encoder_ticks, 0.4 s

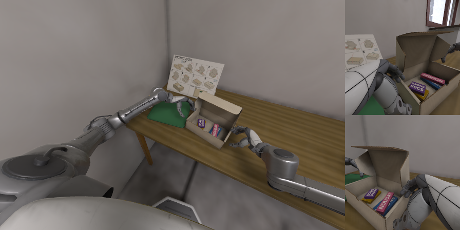R joints 34 72 -76 128 -17 -43 131, 540 -190 902, 26 53 -81, 97 -16 20, 66, tips 12 10 134, 25 92 135, 6 92 136, -12 92 131. L joints 36 37 -33 98 80 -53 8, 654 75 902, -21 -55 -81, -78 60 -20, 65, tips 12 -10 133, 25 -92 135, 7 -92 135, -11 -92 131. Torso joints 743. Base. Head 17 47. Camera 131 22 1441, 65 20 -74, 29 -96 0
2436,2864,1180,3504,1856,1554,3539,66,12,10,134,25,92,135,6,92,136,-12,92,131,2461,2469,1668,3160,2955,1450,2141,65,12,-10,133,25,-92,135,7,-92,135,-11,-92,131,743,0,0,2048,2240,2586

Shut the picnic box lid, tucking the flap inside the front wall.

2398,2917,1209,3505,1832,1610,3555,66,12,10,134,25,93,135,6,91,136,-12,92,131,2473,2487,1690,3119,3015,1429,2081,65,12,-10,133,26,-92,135,7,-92,135,-11,-92,131,743,0,0,2048,2239,2586
